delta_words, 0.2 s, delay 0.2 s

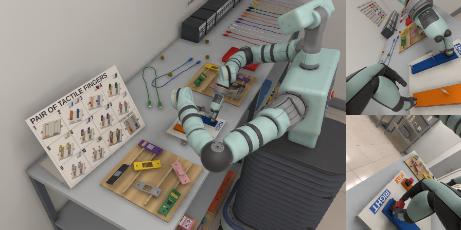R 193 951 1014, -6 100 0, -49 -3 -87, 6, tips 13 27 104, 13 54 104, 6 38 53. L 55 896 970, 0 100 0, 0 0 -100, 17, tips 13 -19 105, 13 -60 106, 5 -36 62. Base. Camera 1847, 1 68 74, 100 -1 0

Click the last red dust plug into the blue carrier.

R down 6 away 1 tipaway 0 close 6t503529486i505472486 L right 0 close 1t500500500i501499500m500500500 B500500500
